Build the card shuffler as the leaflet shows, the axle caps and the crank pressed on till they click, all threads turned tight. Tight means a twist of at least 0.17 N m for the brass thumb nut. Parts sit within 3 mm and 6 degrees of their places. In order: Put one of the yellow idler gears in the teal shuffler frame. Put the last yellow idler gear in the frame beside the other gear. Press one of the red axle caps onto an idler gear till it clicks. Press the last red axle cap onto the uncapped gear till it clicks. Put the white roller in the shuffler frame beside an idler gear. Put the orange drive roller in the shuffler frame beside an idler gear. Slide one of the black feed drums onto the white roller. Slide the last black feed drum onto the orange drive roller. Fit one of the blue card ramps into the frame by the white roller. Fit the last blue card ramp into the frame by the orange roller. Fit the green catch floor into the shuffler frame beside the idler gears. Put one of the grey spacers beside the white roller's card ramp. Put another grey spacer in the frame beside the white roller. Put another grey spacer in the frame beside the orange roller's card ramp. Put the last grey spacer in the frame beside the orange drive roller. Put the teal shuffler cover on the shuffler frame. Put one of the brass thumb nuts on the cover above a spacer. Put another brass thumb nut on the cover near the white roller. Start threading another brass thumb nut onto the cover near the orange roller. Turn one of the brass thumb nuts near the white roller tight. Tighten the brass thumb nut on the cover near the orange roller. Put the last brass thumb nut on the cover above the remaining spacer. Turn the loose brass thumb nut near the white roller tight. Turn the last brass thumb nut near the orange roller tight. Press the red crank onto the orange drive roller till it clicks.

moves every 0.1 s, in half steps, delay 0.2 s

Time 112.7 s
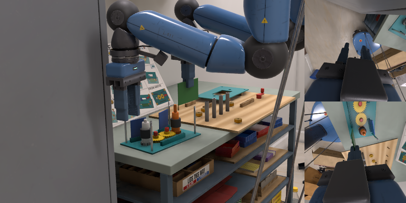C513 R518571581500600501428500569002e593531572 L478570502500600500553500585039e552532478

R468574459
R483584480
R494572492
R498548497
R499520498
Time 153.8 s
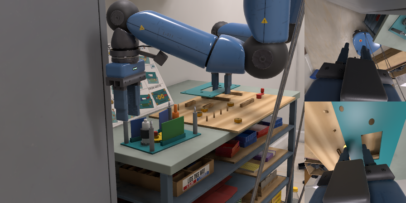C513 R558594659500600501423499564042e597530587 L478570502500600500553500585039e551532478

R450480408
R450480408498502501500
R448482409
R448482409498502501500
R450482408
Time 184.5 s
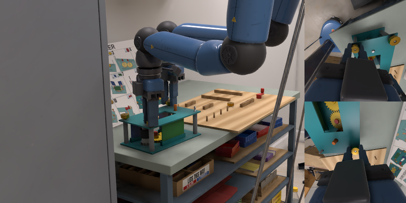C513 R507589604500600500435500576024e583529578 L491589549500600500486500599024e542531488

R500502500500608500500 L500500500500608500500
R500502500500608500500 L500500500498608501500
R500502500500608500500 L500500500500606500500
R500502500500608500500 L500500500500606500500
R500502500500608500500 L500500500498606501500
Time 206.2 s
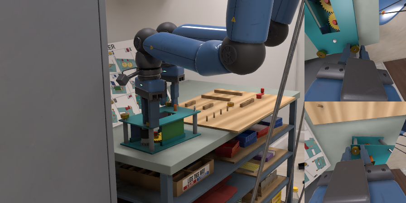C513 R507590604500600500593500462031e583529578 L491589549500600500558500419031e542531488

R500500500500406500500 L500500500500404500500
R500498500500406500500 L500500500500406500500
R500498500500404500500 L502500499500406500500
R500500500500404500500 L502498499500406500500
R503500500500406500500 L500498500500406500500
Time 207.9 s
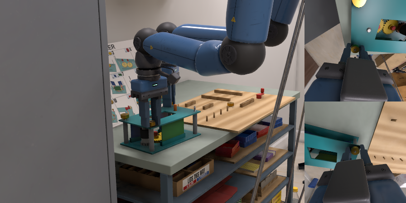C513 R507590604500600500534500594026e583529578 L491589549500600500579500562024e542531488

R500500500500522500500 L502500499500522500500
R500500500500562500500 L502500499500562500500
R500500500500588500500 L500500500500586500500
R500500500500594500500 L500500500500592500500
R500500500500594500500 L501500502500594500500
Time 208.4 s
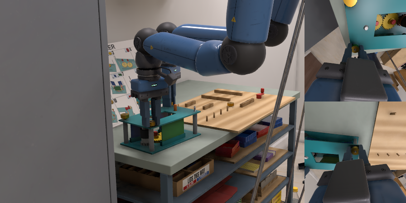C513 R507590604500600500561500579023e583529578 L491589549500600500594500535022e542531488

R500500500500594500500 L501500502500596500500
R500500500500594500500 L501500502500596500500
R500500500500594500500 L501500502500594500500
R500500500500594500500 L501500502500594500500
R500500500500596500500 L501500502500596500500
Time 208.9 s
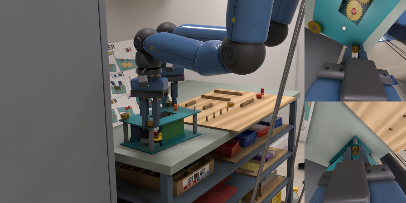C513 R507590604500600500600500501023e583529578 L491589549500600500585500448022e542531488

R500498500500596500500 L503500500500596500500
R500498500500594500500 L503500500500594500500
R500498500500594500500 L502500499500594500500
R500498500500596500500 L502500499500596500500
R500498500500596500500 L502500499500598500500
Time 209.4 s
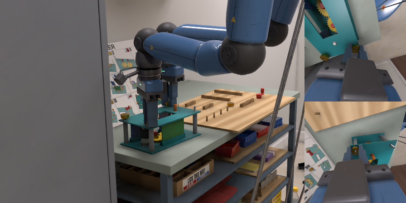C513 R507590604500600500562500421022e583529578 L491589549500600500511500401022e542531488

R498498501501598502500 L502500499499598498500
R498498501501576502500 L502500499499576498500
R498498501500538500500 L502500499500536500500
L500500500500510500500
hold
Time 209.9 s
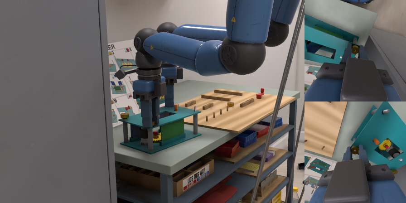C513 R507590604500600500490500401024e583529578 L491589549500600500438500421024e542531488

hold
R500498500500500500510 L501500502500502500515
R500498500500500500508
hold
hold
hold
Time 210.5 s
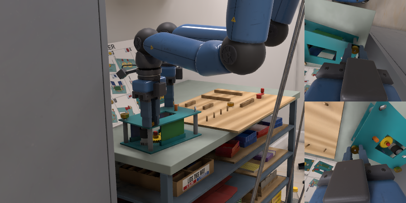C513 R507590604500600500488500401024e583529578 L491590549500600500437500423039e542531488

hold
R501486502 L498486501500498500500
R504460502 L495464503
R516452513500492500500 L486458512500490500500
R536464533500478500500 L476470525500476500500
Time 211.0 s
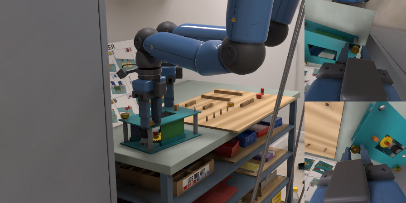C513 R507587604500600500487500401032e583529578 L491587550500600500437500422039e542531488

R551486547500468500500 L468484535500468500500
R557508553500464500500 L466492539500466500500
R558518554502464499500 L466496539500464500500
R558520554502464499500 L465496537500464500500
R559520552500462500500 L464498535500466500500
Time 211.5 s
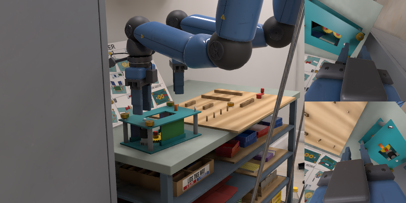C513 R521583616500600500516500401032e591530579 L483581559500600500462500407039e534529498

R559518552500462500500 L464500535500466500500
R559518552502464499500 L467504536500468500500
R557518553502464499500 L470510534500472500500
R557520553500464500500 L479510522501480502500
R557520553500464500500 L490504510
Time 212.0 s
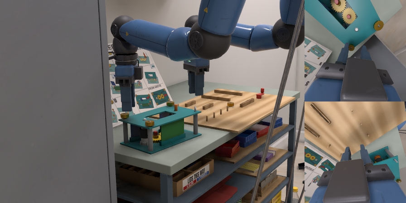C513 R535588629500600500546500411032e597531579 L474582568500600499490500400039e524523508

R557518553502462499500
R559518552502462499500 L502500499500500500500
R559518552502464499500
R557518553502464499500
R555520554502462499500
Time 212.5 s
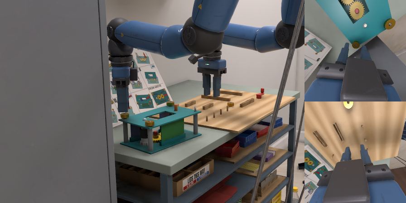C513 R551593644499600499575500433032e599531581 L472583570500600500497500400039e524523509

R557522553500462500500
R552524549500468500500
R543526540502474499500
R529520526503482500500
hold
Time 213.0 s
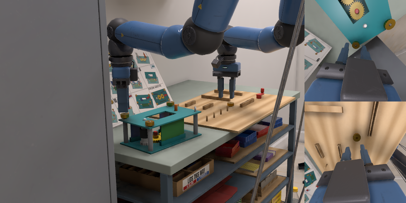C513 R566600659499600499592500461032e599530587 L472583570500600500497500400039e524523509

R503500500
hold
hold
R500500500499500498507
hold
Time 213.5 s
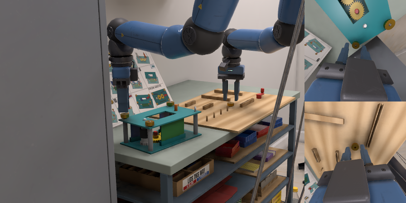C513 R569602661499600500594501466032e600530587 L472583570500600500496500400039e524523509

R500498500500500500500
hold
hold
hold
R500506500
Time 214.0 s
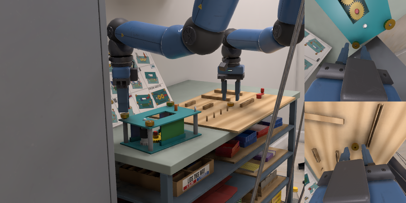C513 R569601661500600500594500466039e599530588 L472583570500600500496500400039e524523509

R497520500
R497526500
R500524500
R500516500
hold
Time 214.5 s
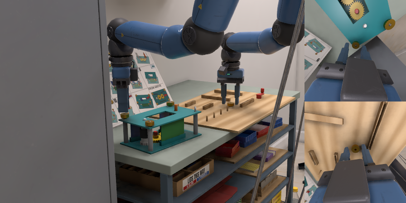C513 R569606661500600500594500466039e599530589 L472583570500600500496500400039e524523509

hold
hold
R500500500500500500461
hold
hold
hold
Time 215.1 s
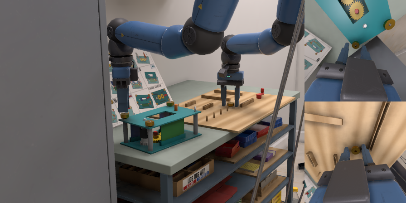C513 R569607661500600500594500466033e599530589 L472583570500600500496500400039e524523509

hold
hold
R497488492500496500500 L500498500500478500500
R491470480500488500500 L500498500500436500500
R482464464500478500500 L500500500500408500500
R472466451500470500500 L500500497500402500500
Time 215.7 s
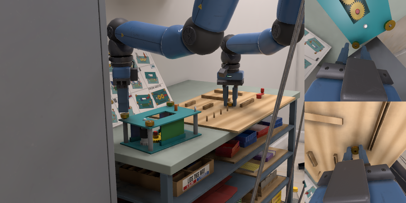C513 R568605660500600500595500469023e599530587 L472583570500600500510500401039e524523509

R471470445500464500500 L500498497500400500500
R469476443500464500500 L500500500500400500500
R469478443500464500500 L500500500500400500500
R471478445498462501500 L500500500500400500500
R471480445498462501500 L500500500500400500500
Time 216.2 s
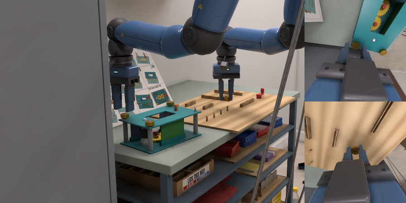C513 R560597646500600501600500499023e603532576 L472583570500600500587500451039e524523509

R471480445500464500500 L500500500500400500500
R469480446500464500500 L500498500500400500500
R469480443497464500500 L500498500500400500500
R469480443498464501500 L500500500500424500500
R471480445500464500500 L500500500500464500500
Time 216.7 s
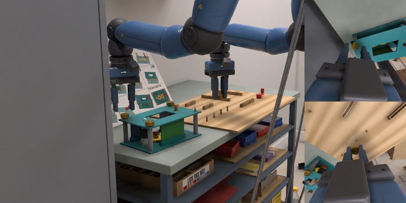C513 R552591630500600501594500535023e606532571 L472583570500600500590500544039e524523509

R469480446500464500500
R469480446498462501500
R469480443498462501500
R469478443500464500500
R471478445499464498500
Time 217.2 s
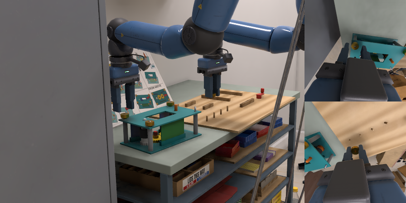C513 R542585613500600501573500568023e609532569 L471583570500600500576500565039e524523509

R471480445497464500500
R469480446498464501500
R469480446498464501500
R469482443500464500500
R469484443500464500500
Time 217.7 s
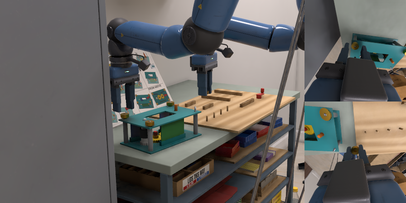C513 R535580599500600500548500588023e608532570 L471583570500600500576500565039e524523509

R470490448498466501500
R475500454498470501500
R482506468500480500500
R492504486500492500500
hold
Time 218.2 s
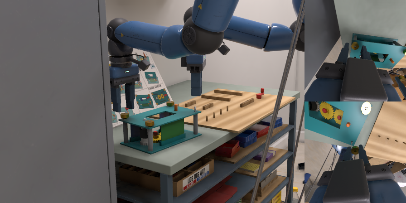C513 R527578585500600501519499598023e605532571 L471583570500600500576500565039e524523509

hold
hold
hold
R502514499
R502528499 L502502499
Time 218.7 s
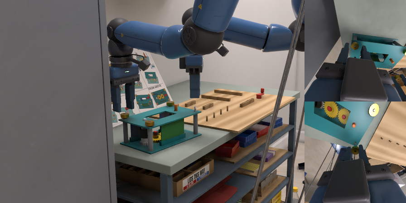C513 R527578584500600500517500599023e605532571 L472583570500600500576500565039e524523509

R502530499 L503512498
R502524499 L505522497
R502518499 L503524498
R502516499 L502522499
R502520499
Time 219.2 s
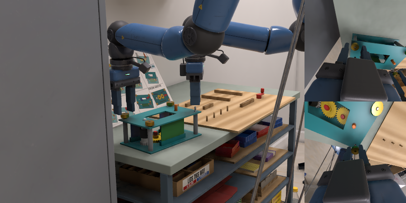C513 R527585584500600500517500599023e606532571 L472587570500600500576500565039e524523509

R500522500 L500502500
R500512500 L500500500
hold
hold
L500500500500500500461
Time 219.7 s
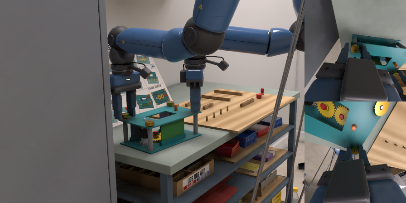C513 R527589584500600500517500599023e606532571 L472589570500600500576500565039e524523509

hold
hold
hold
hold
hold
R500502500500522500500 L500500500500522500500
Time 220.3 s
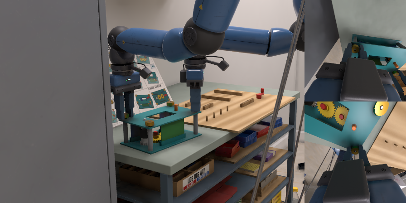C513 R527589584500600500517500599023e606532571 L472589569500600500576500565023e524523509

R500502500500560500500 L500500500500560500500
R500502500500586500500 L500498500500586500500
R500502500498596501500 L500498500500594500500
R501502502498598501500 L501498502500596500500
R501502502500596500500 L501498502500596500500
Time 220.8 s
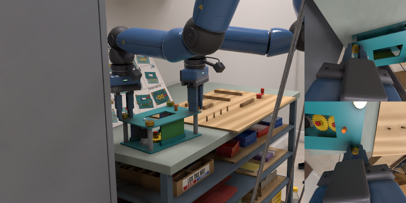C513 R527589584500600500568500574023e606532571 L472589569500600500599500513022e524523509

R501502502500596500500 L501498502500596500500
R501502502500598500500 L500498500500596500500
R501502502500598500500 L500498500500596500500
R501502502500596500500 L502498499500596500500
R503502500500596500500 L503498500500594500500
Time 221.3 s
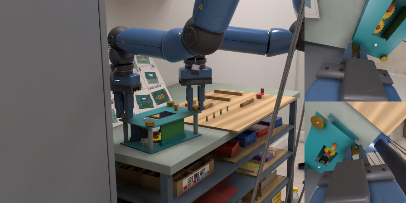C513 R527589584500600500600500491023e606532571 L472589569500600500570500428022e524523509

R503502500500598500500 L501498502500594500500
R503502500500598500500 L501498502500596500500
R503502500500596500500 L500498500500596500500
R502502499500596500500 L500498500500596500500
R502502499500598500500 L500498500500596500500
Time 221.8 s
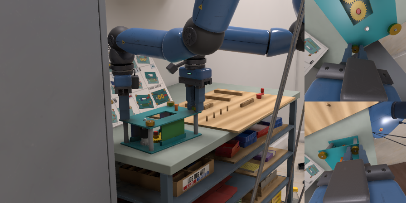C513 R527589584500600500553500415023e606532571 L472589570500600500485500401022e524523509

R503502500500576500500 L500498500500574500500
R502502499500536500500 L502498499500534500500
hold
hold
L500498500
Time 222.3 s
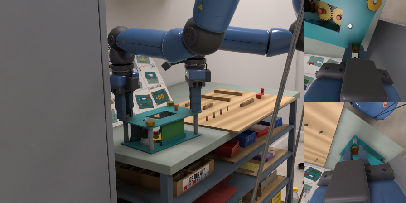C513 R527589584500600500503500400023e606532571 L472589570500600500438500422022e524523509

hold
R502502499500500500510 L500498500500500500510
R502502499500500500508 L500498500500500500509
hold
hold
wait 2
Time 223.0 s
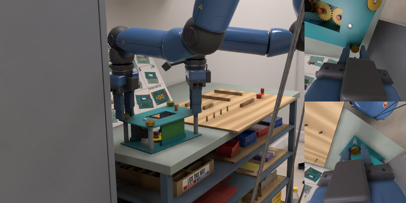C513 R527589584500600500503500400031e606532571 L472589570500600500438500422031e524523509

R500498500500478500500 L502500499500476500500
R500498500500436500500 L502500499500434500500
R500500500500406500500 L500500500500408500500
R500500500500398500500 L500500500500400500500
R500500500500398500500 L500500500500398500500
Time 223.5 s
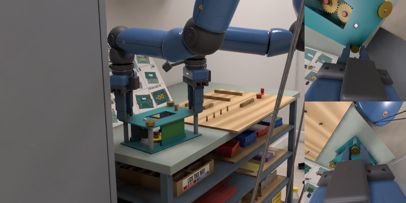C513 R527589584500600500553500415031e606532571 L472589570500600500486500401031e524523509

R500500500500398500500 L500500500500398500500
R502500499500398500500 L500498500500398500500
R502498499500398500500 L500498500500398500500
R500498500500398500500 L502500499500398500500
R500500500500400500500 L502500499500398500500
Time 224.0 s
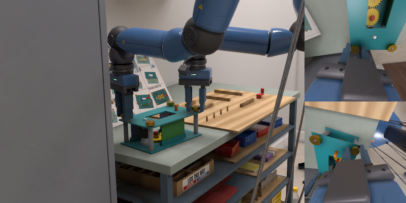C513 R527589584500600500599500487031e606532571 L472589570500600500568500426031e524523509

R500500500500400500500 L500500500500398500500
R500500500502398499500 L500500500499398498500
R500500500502398499500 L500500500500398500500
R500500500500398500500 L500498500500398500500
R500500500500398500500 L500500500500398500500
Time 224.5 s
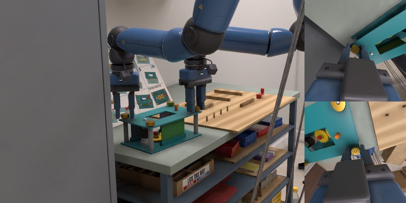C513 R527589584500600500566500575031e606532571 L472589570500600500599500516031e524523509

R500498500500398500500 L500500500500398500500
R500498500500398500500 L500500500500398500500
R500500500500398500500 L500498500500398500500
R500500500500398500500 L500498500500400500500
R500500500500398500500 L502500499500400500500
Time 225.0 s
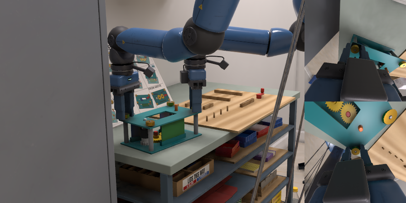C513 R527589584500600500474500597031e606532571 L472589570500600500542500591031e524523509

R502500499502398499500 L502500499500398500500
R502500499502398499500 L500500500500398500500
R500498500500398500500 L500500500500398500500
R500498500500398500500 L500500500500398500500
R500500500500398500500 L500500500500398500500
